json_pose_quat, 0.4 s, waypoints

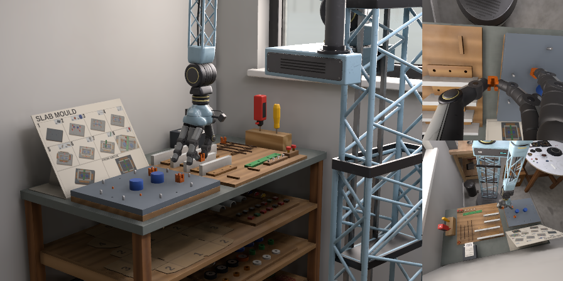R 531 187 972, 0 1 -100, -21 98 1, 15, tips 0 -20 175, 30 95 176, 0 18 177, -30 102 174. Base. Camera -1216 1608 1543, 75 -63 -23, -64 -76 -1
{"arm": {"position": [0.531, 0.187, 0.972], "rotation": [0.001, -0.103, 0.995, 0.007], "gripper": 0.015, "thumb": [0.000, -0.020, 0.175], "index": [0.030, 0.095, 0.176], "middle": [0.000, 0.018, 0.177], "ring": [-0.030, 0.102, 0.174]}, "base": [0.000, 0.000, 0.000]}

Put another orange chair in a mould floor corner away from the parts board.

{"arm": {"position": [0.494, 0.333, 0.974], "rotation": [0.001, -0.104, 0.995, 0.011], "gripper": 0.000, "thumb": [0.000, -0.003, 0.168], "middle": [0.000, -0.008, 0.165], "ring": [-0.030, 0.108, 0.170]}}
